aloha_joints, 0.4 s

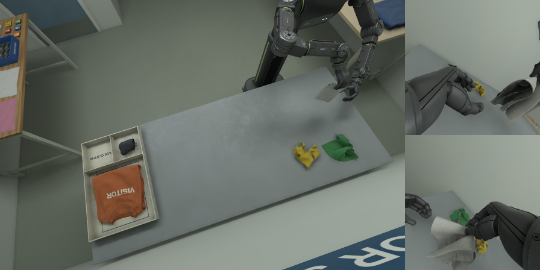R joints 99 34 -104 113 45 -65 82, 550 -48 276, 17 3 -98, 96 20 18, 0, tips 15 36 105, 19 46 107, 3 38 105, -10 38 102, -23 40 92. L joints 33 39 -61 82 4 20 131, 558 66 148, 3 -100 -7, -100 -3 -1, 35, tips 13 -15 105, 17 -63 105, 3 -63 105, -10 -64 102, -23 -66 92. Torso joints 796. Base. Camera 945 -894 1187, -35 3 -93, 28 96 -7
[0.579, 0.686, -1.063, 1.424, 0.068, 0.341, 2.283, 0.44, 0.013, -0.015, 0.105, 0.017, -0.063, 0.105, 0.003, -0.063, 0.105, -0.010, -0.064, 0.102, -0.023, -0.066, 0.092, 1.725, 0.597, -1.822, 1.979, 0.787, -1.133, 1.431, 0.00, 0.015, 0.036, 0.105, 0.019, 0.046, 0.107, 0.003, 0.038, 0.105, -0.010, 0.038, 0.102, -0.023, 0.040, 0.092, 0.796, 0.000, 0.000, 0.000]

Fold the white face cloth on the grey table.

[0.571, 0.654, -1.053, 1.388, 0.081, 0.376, 2.283, 0.44, 0.013, -0.015, 0.105, 0.017, -0.063, 0.105, 0.003, -0.064, 0.105, -0.010, -0.064, 0.102, -0.023, -0.066, 0.092, 1.726, 0.596, -1.820, 1.977, 0.791, -1.134, 1.428, 0.00, 0.020, 0.077, 0.075, 0.014, 0.017, 0.091, 0.006, 0.026, 0.097, -0.010, 0.039, 0.102, -0.023, 0.040, 0.092, 0.796, 0.000, 0.000, 0.000]
